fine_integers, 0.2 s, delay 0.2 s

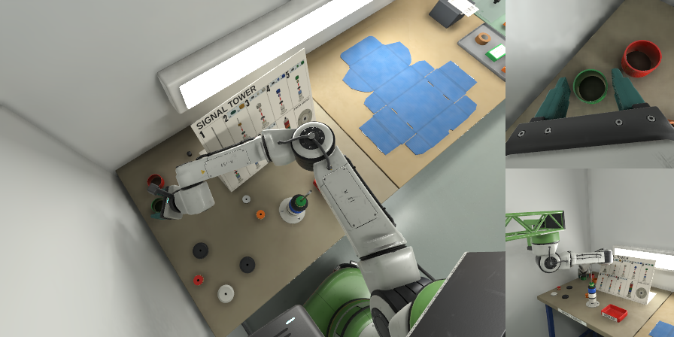R 920 233 30, 53 47 -71, 66 -75 0, 65. Base. Camera 602 138 860, 22 -25 -94, -70 -72 2
92000,23318,3043,-25041,-9447,-10359,6492,0,0,0

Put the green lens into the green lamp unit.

92080,23404,2857,-25037,-9448,-10376,4692,-2,-1,1
